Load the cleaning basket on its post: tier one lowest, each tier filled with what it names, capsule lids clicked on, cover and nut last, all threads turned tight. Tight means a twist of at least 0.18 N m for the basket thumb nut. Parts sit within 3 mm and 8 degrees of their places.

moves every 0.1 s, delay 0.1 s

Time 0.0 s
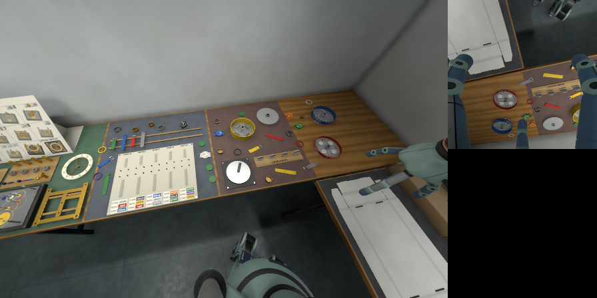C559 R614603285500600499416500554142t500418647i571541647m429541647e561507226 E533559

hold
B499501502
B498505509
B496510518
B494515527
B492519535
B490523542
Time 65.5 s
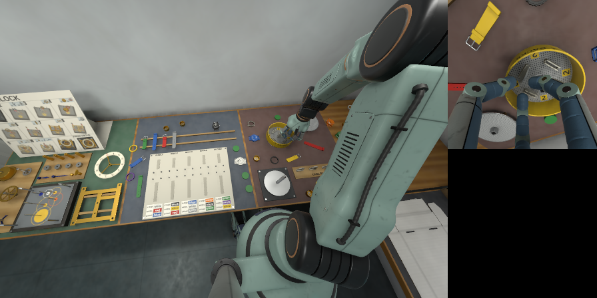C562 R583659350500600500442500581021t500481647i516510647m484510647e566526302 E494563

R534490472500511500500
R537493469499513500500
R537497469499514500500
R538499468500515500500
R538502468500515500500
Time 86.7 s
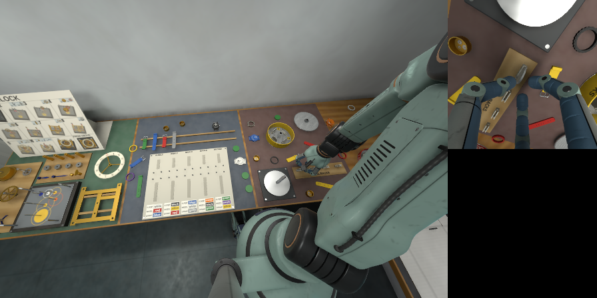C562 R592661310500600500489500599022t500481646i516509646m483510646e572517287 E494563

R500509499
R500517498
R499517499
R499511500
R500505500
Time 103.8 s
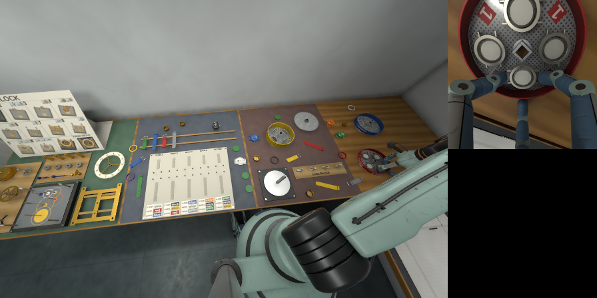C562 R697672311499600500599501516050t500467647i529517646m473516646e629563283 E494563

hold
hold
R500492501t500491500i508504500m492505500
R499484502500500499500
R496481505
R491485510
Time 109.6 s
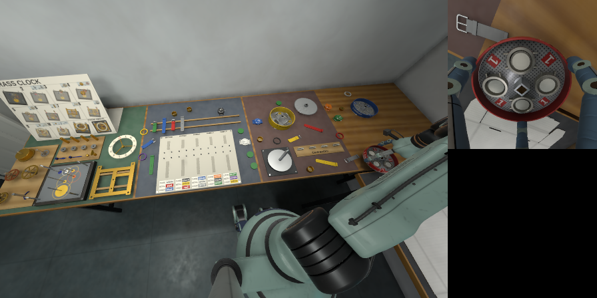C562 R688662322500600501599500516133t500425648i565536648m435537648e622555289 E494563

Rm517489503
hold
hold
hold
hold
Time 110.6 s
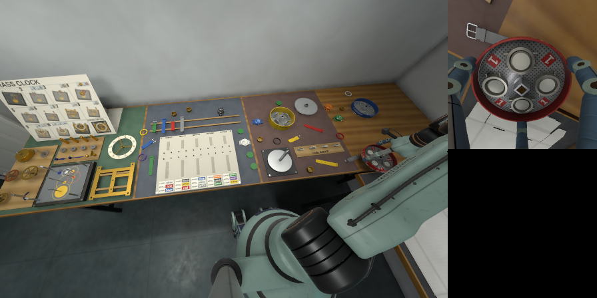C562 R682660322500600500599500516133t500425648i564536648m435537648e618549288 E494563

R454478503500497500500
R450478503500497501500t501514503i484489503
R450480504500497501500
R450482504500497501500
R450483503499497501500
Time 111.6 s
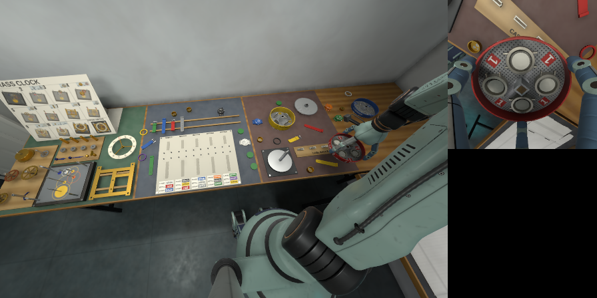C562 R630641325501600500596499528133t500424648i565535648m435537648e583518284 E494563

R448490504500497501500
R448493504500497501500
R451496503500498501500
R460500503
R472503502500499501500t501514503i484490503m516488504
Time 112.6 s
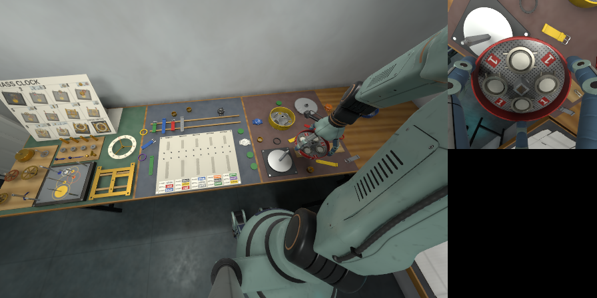C562 R594638327500600500594500533134t500424648i565535648m435536648e564511278 E494563

hold
R489499498500499500500
R476499495500498500500
R462498492
R455498490501499500500
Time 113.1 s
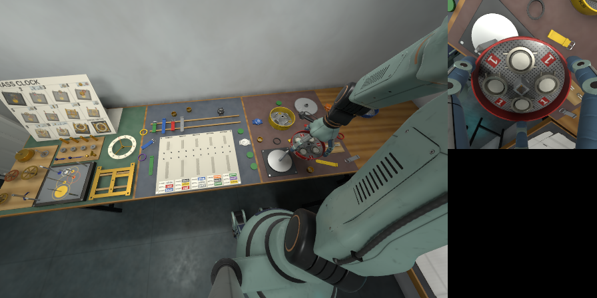C562 R588638326500600500594500535134t500424648i565536648m435536648e562510276 E494563

R457498490t501514503
R466499492t501515503
R479502495t501515503i485490503
R491505498t501515503
R497507499t501515503
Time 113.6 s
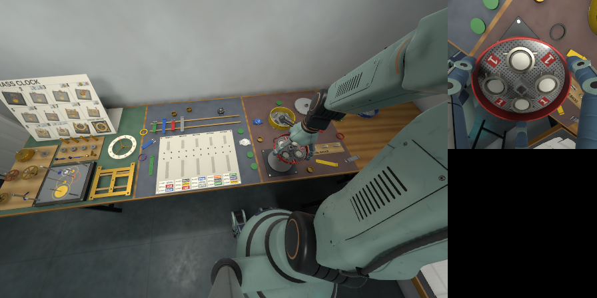C562 R570638322500600501593499535134t500424648i565536648m435536648e555507270 E494563

R499506500t501515503
R500503500t501515503
Rt501515503
Rt501515503
Rt501515503
R500500500t501515503
R500504500t501515503
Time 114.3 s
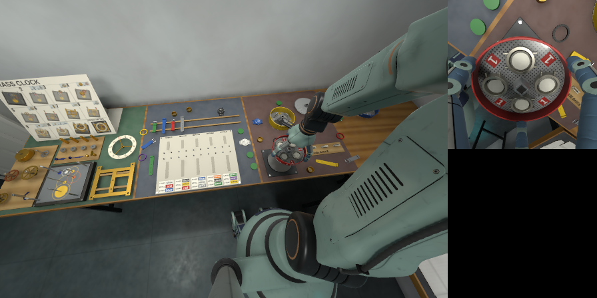C562 R570641321500600501593500536134t500424648i565536648m435536648e556507272 E494563

R500508500t501515503
R500510500t501515503
R500511500t501515503i485489503
R500515500t501515503
R500520500t501515503
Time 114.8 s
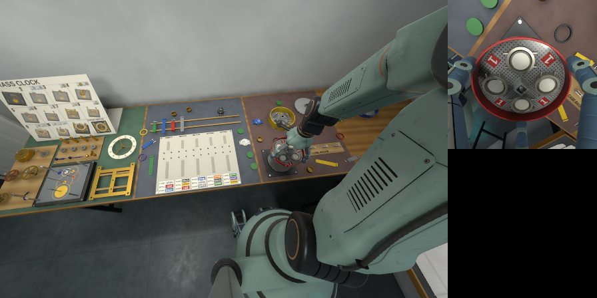C562 R570645321500600501594500535134t500424648i565536648m435536648e557509276 E494563

R500525500t502515503
R500529500t502515503
R500531500t502515503
R500530500t502515503
R500523500t502515503i485490503
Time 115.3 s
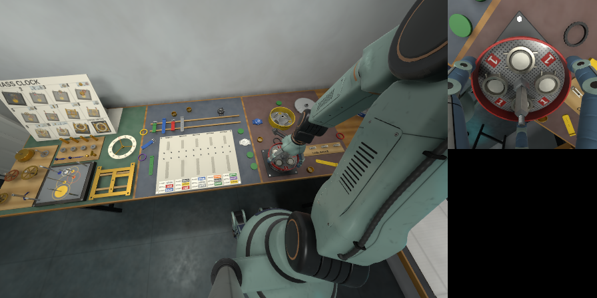C562 R570659321500600501593500536134t500424648i565535648m435536648e560516290 E494563

R500515500t501511503i489492503m512491503
R500507500t500504501i496497501m504497501
Rt500499500i501501500m499501500
Rt500497500i503502500m497502500
Rt500496500i504502500
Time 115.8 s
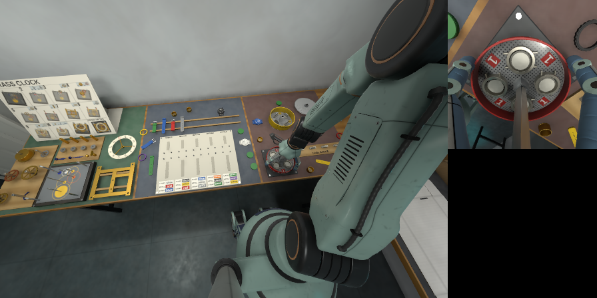C562 R570667322500600501593500535139t500422647i567536648m432537647e561521297 E494563

hold
Rt500498500i501502500m499501500
Ri501502500m499502500
Ri501502499m499502499
Rt500500499
Ri501501499m499501499
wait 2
R500488500499500500500i500501500
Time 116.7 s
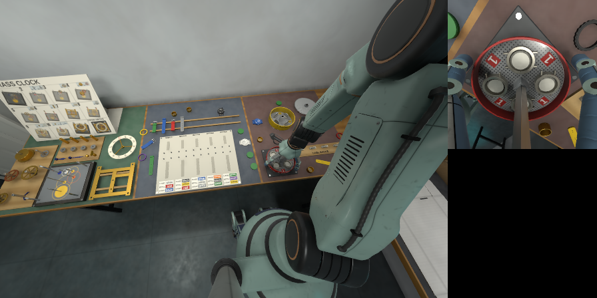C562 R570667321500600501593500536142t500418646i571540646m429540647e561521297 E494563

R499474500
R499460500
R500451500
R501451501
R501458504
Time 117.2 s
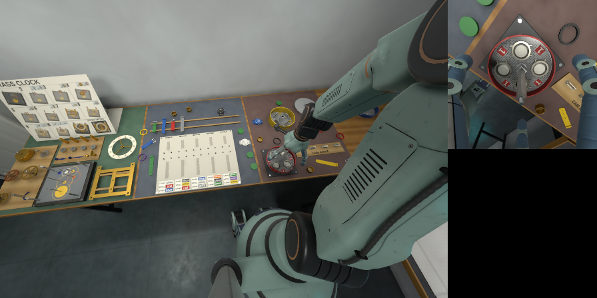C562 R570648322500600500593500536142t500418646i571541646m429541646e558512282 E494563

R503471513
R505484523
R508494538
R509501548
R510506552
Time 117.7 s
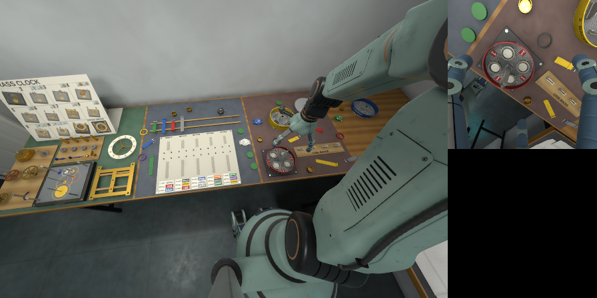C562 R572637334500600500593500535142t500418646i571541646m429541646e557509277 E494563

R511509552
R511515552
R510521551
R509524549
R509525548
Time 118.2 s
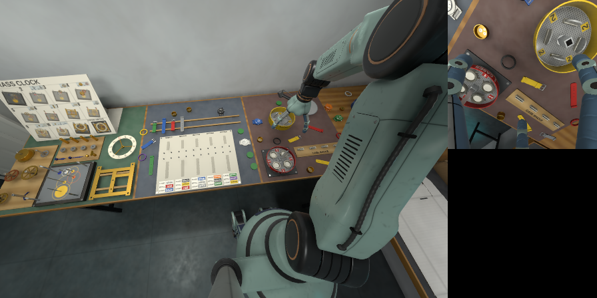C562 R578645362500600499594501535142t500418646i571541646m429541646e562522298 E494563

R509526546
R509528544
R506524534
R504519523
R502510512
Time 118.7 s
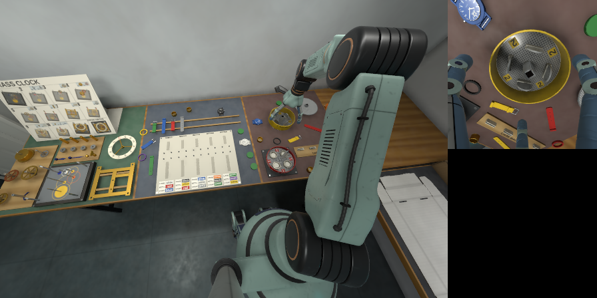C563 R582658384500600499594501535142t500418646i571541646m429541646e566542316 E494563

hold
hold
R500500500
R500501500
R500506501
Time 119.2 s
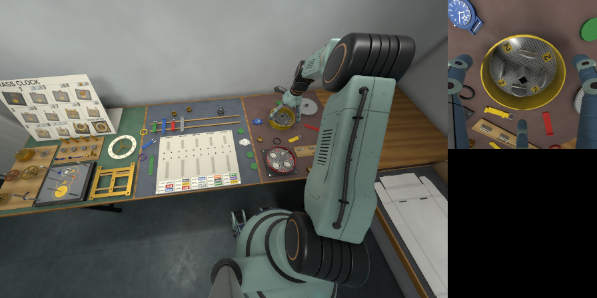C562 R582660386500600500593500535142t500418646i571541646m429541646e566546318 E494563

R500512501
R500514500
R500512500
R500509500
R500506500
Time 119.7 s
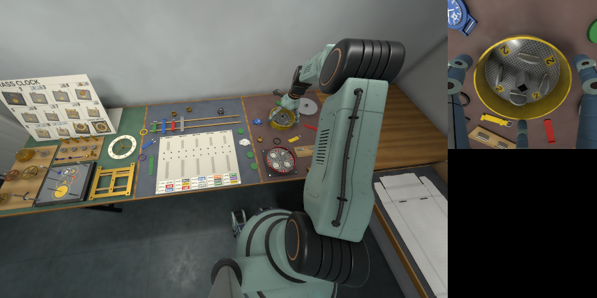C562 R582666386500600500593500535142t500418646i571541646m429541646e567549320 E494563

R500504500
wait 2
Rt500505500i495497500m505498500
Rt500506500
Rt500505500i496498500m504498500
Rt500501500i499499500m501499500
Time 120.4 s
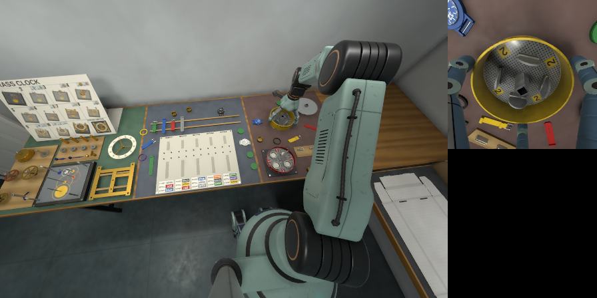C562 R582667386500600500593500535139t500423646i567539647m433539647e567550321 E494563

Rt500504502i492495503m508495503
Rt500510503i484491504m515491504
Rt500514503i480489504m519489504
Rt500514503i482490504
hold
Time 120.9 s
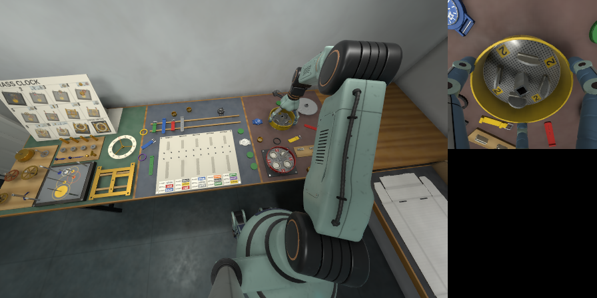C562 R582667386500600500593500535134t500425647i565537647m435537647e567550321 E494563

hold
R500495499
R500488498
R499479494
R497471488500499500500
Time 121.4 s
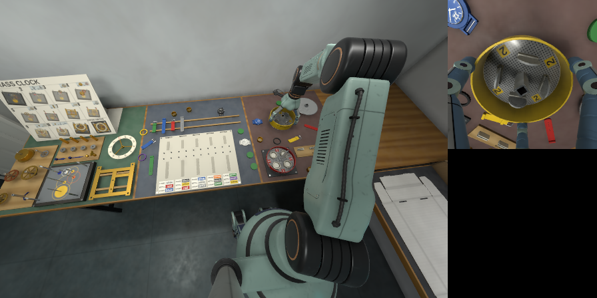C563 R582664386500600500593500535134t500425647i565537648m435537647e567548320 E494563

R495468477500497500500
R493468467500496500500
R492469460500495500500
R492472457499494500500
R491474456499494500500
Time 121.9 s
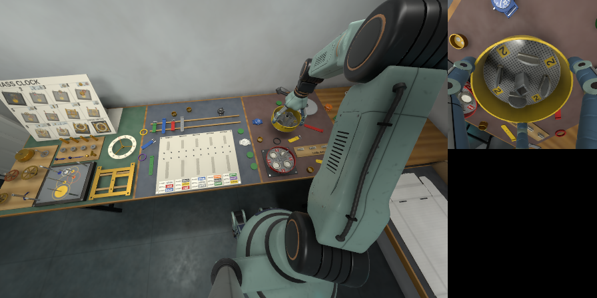C562 R579648370500600501591500542134t500425647i565537648m435537647e564531307 E494563

R491475456499494500500
R491475455499494500500
R491475455499494500500
R491479455499495500500
R491485456499495500500
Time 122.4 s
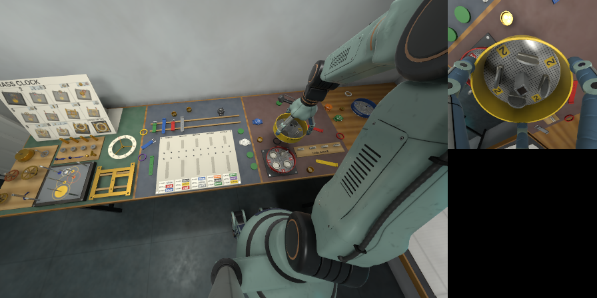C562 R574634346500600501586499552134t500425647i565537648m435537647e559514286 E494563

R491493455499495500500i483489504
R491499455499496500500
R493501463
R495501473499499500500
R497500486
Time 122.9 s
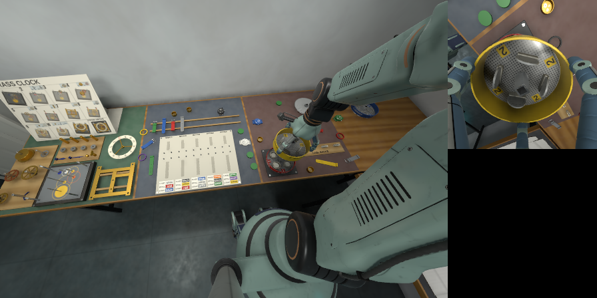C562 R570632323500600501582499557134t500425647i565537648m435537647e555506268 E494563

hold
hold
hold
R500504500
R500508500
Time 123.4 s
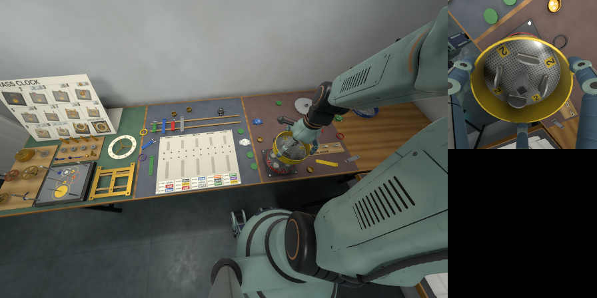C562 R569633321501600500582500557134t500425647i565537648m435537647e554505265 E494563

R501510501501500501500
R500509501
R500509500500500500500
R500510499
R500510500
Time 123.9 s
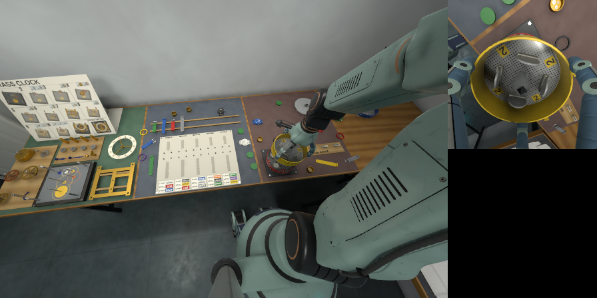C562 R570638321500600500582500557134t500425647i565537648m435537647e555507270 E494563

R500512500
R500518500i483489503m518489504
R500525500
R500528500
R500527500
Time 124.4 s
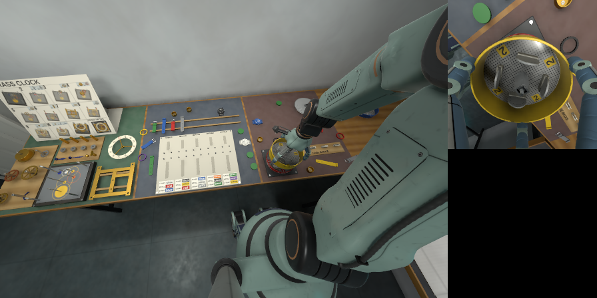C562 R570649321500600500582500557134t500425647i565537648m435537648e557510278 E494563

R500521500
R500515500t500510502i488492503m513492503
R500507500t500503501i496497501m504497501
Rt500499500i501501500m499501500
Rt500497500i503502500m497502500
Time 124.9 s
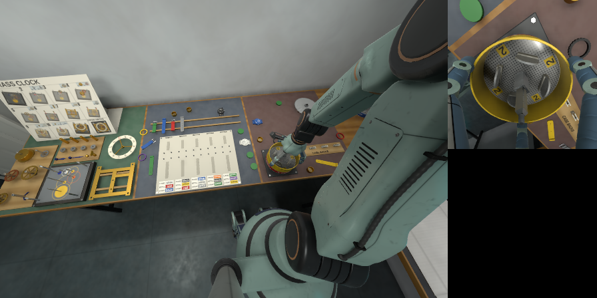C562 R570657321500600500582500557135t500423647i565537647m435537647e559515288 E494563

Rt500496500
hold
Rt500498500i501501500m499501500
Rt500499500i502501500m498501500
Ri502501500m498501500
hold
Ri501501500m499501500
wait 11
R500490500
R500477500
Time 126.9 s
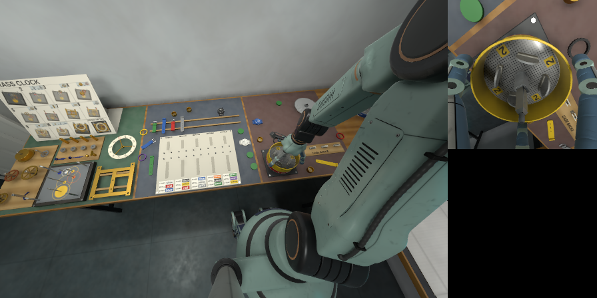C562 R570657321500600500582500557142t500418647i571541647m429541647e559515288 E494563

R500466499
R499461499t500506500i494497500m505497500
R494467501499498500500t500512500i489494500m511494500
R488478504499495500500t500511499i491495499m509495499
R476488507500491500500t500509500i493496499m508496499
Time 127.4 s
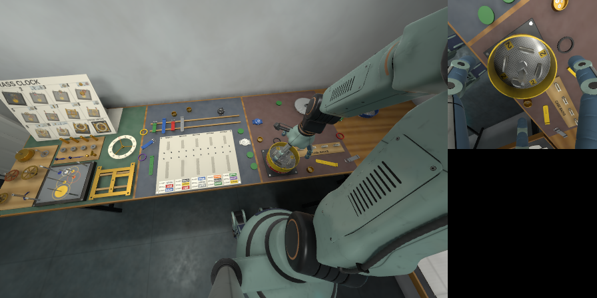C562 R569641321500600500581500558134t500425647i565537648m435538648e555508273 E494563

R468495508500489500500t500506500i492495499m508495499
R473499506500491500500t500505500i491495500m509494500
R484500504500494500500t500505500i490494500m510494500
R491500502500496501500t500506500i490494500m510494500
R492500502500496501500t500507500i490494500m510494500
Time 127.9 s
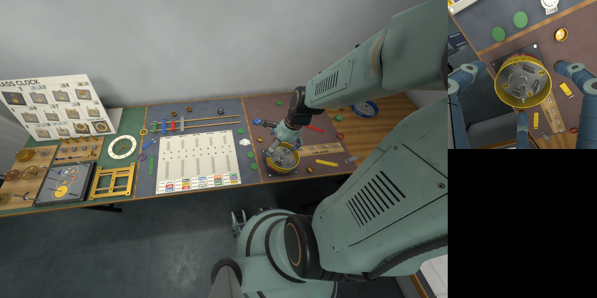C562 R557637324501600500571499570105t500437647i551530647m449529647e552507270 E494563

R491501502500496500500t500508500i490494500m510494500
R491501502500496500500t500508500i490494496m510494496
R491501502500497500500t500508499i490494491m511494491
R492500502500497500500t500508500i488493487m512494487
R492500502500496500500t500511496i490495490m509495490
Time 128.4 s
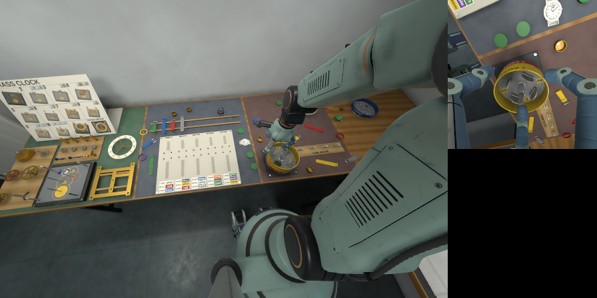C562 R552638325500600500566499575072t500449647i535520643m465520643e551507271 E494563

R492501502500496501500t500512492i497498494m503498494
R492502502500497501500t500512489i498499498m502499498
R493502502500497500500t500511490
R493502502500497500500t500506499i495497498m505497498
R493502502500497500500t500497504i499500500m501499500
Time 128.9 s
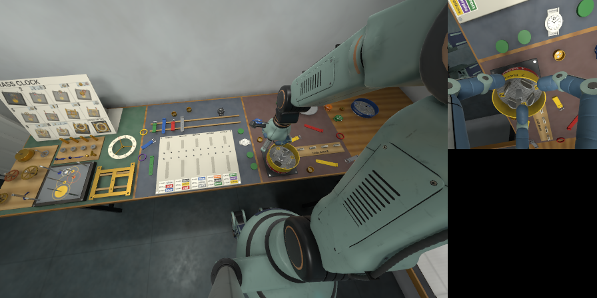C562 R548638326500600500561500579046t500467635i526515633m474515632e550508272 E494563

R493502502500497500500t500499500
R493502501500497500500t500502495
R493502501500497500500t500502497i499499500m501500500
R493502502500497500500t500503498i494496498m505497498
R493503502500497500500t500500499i499499499m501500499
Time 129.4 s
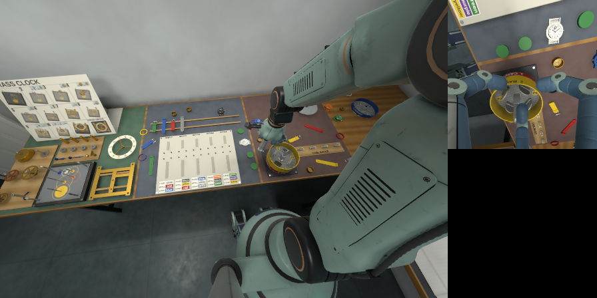C562 R544639327500600500556500583043t500469634i525515632m475514632e549508274 E494563

R494505501500497500500t500504497i496498498m504498498
R494506501500497500500t500501499i504502501m497502501
R494506502500497500500
R494507502500497500500m496502502
R495507501500497501500
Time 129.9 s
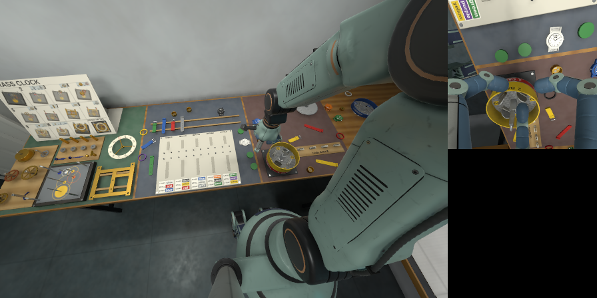C562 R540642328501600500552500586039t500471632i524514632m477514632e548509277 E494563

R495507501500497501500
R495507501500497500500
R494507501500497500500
R494506501500497500500
R495506501500497500500
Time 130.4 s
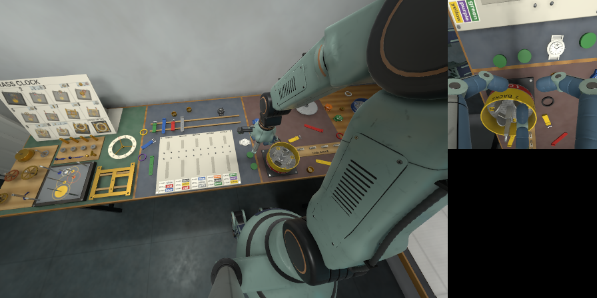C562 R537646329500600500547500588042t500471632i525514632m475515633e546511281 E494563

R496505501
R497504501500499500500
R497504501
R497504501500499500500
R497504501
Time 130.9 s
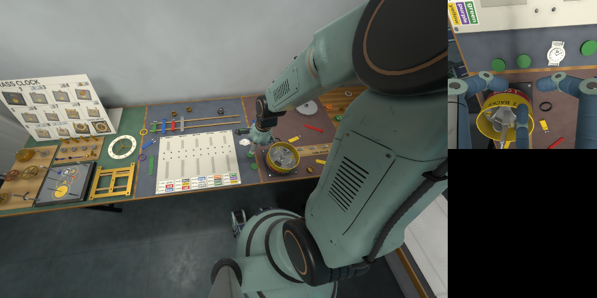C562 R535648329500600500544500590042t500471632i525514632m475515633e545513283 E494563

R497504501
R497504501500499500500
R497503501
R497503501
R498502500
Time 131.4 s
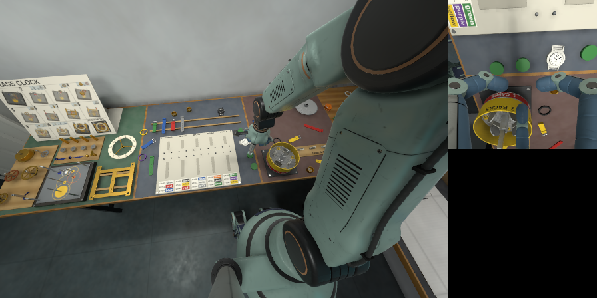C562 R534650330500600500542500591042t500471632i525514632m475515633e544514286 E494563

hold
hold
hold
R501512500
R501526500
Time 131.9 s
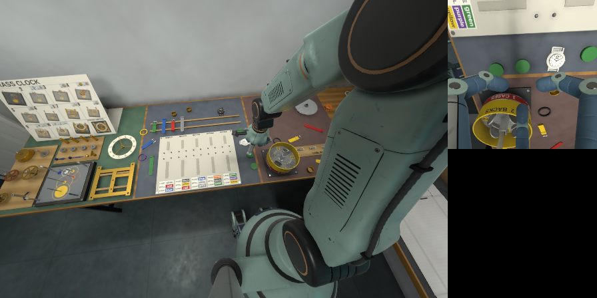C562 R533651330500600500542500591042t500471632i525514632m475515633e544514286 E494563

R501539501
R501546501
R501544500
R501535499
R501523499
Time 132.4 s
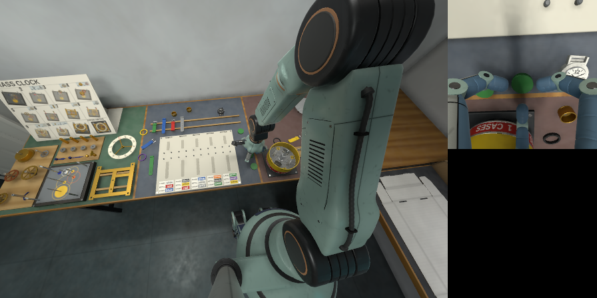C563 R534673330500600499542501591042t500471632i525514632m475515633e540527302 E494563

R500513500
R500505500
Rt500506501i496498501m504498501
hold
hold
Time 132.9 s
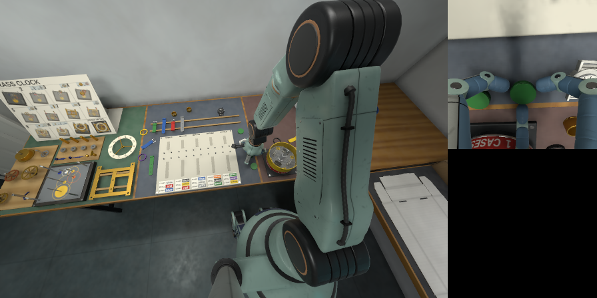C562 R534677330500600500542500591038t500474632i524513632m476514632e540531307 E494563

Rt500499500i499500500m500500501
Rt500500499i497499499m503498499
hold
Rt500501500i497498499
Rt500502500
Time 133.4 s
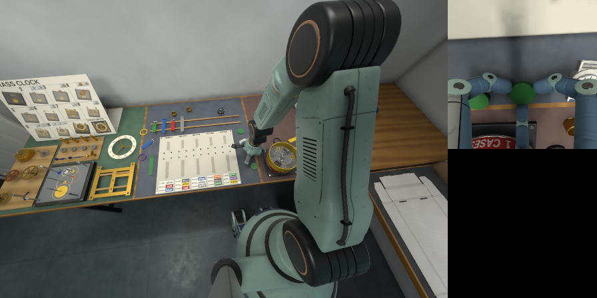C562 R534677330500600500542500591032t500476631i521512631m479512631e540531307 E494563

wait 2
R500494500
R500484500
R500470500
R500460500
R499463499
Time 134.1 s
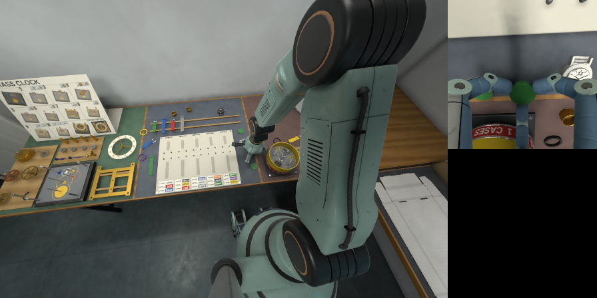C563 R534671330500600500542500591032t500476632i521512631m479512632e541526302 E494563

R499472500
R500485500500500500500
hold
hold
hold
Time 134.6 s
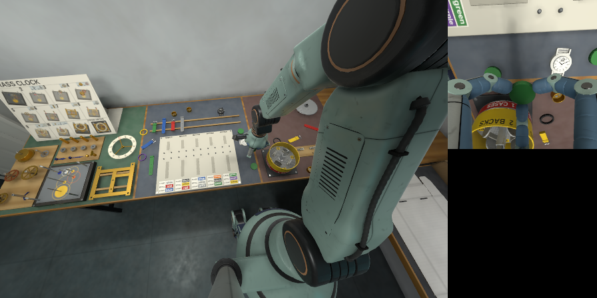C562 R534658330500600500542500591032t500476632i521512631m479512632e543518292 E494563

hold
B501500500
B509504500
R500500501 B522510500
B535517500
B544521500
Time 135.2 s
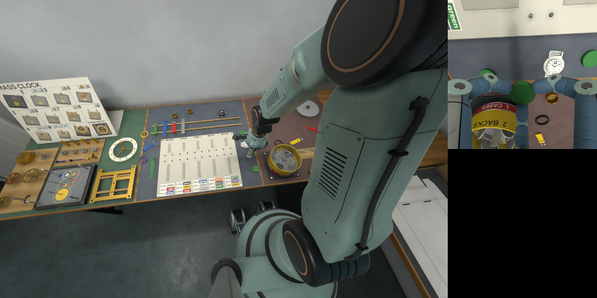C562 R533658330500600501542500591032t500476632i521512631m479512632e543518291 E494563

Ri498499500 B546522500
Rm503498499 B541519500
B530514500
Ri498499499 B514507500
Rm502499499
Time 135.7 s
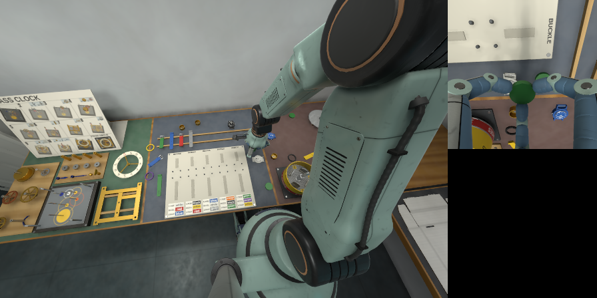C563 R534659329500600500542500591032t500476632i521512632m479511632e544518290 E494563

hold
hold
hold
hold
hold
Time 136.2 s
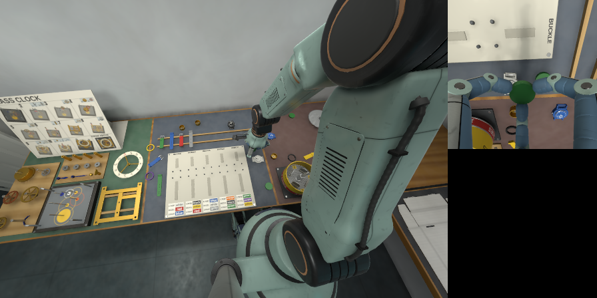C563 R534658330500600500542500591032t500476632i521512632m479512632e543518292 E494563

hold
hold
R494496505500496500500
R486492510500490500500
R474492518500480500500
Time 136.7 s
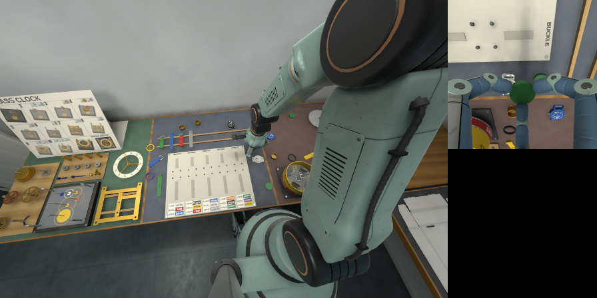C562 R532657331500600500538500592032t500476632i521512632m479512632e542518292 E494563

R464493526500470500500
R457495531500461500500
R454498532500456500500
R455500531500454500500
R457500530500453500500
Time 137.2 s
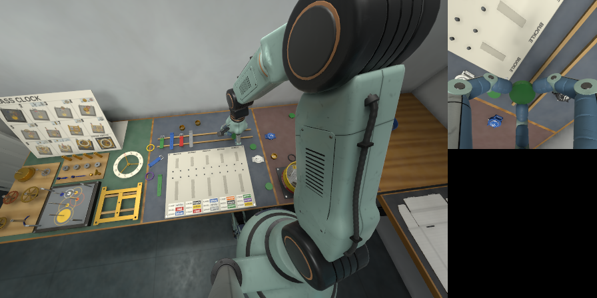C562 R511654346501600500473500596032t500476632i521512632m479512632e534523296 E494563

R459502530500453500500
R460504529501453501500
R460505529501453501500
R458506530500452500500
R456508531500452500500
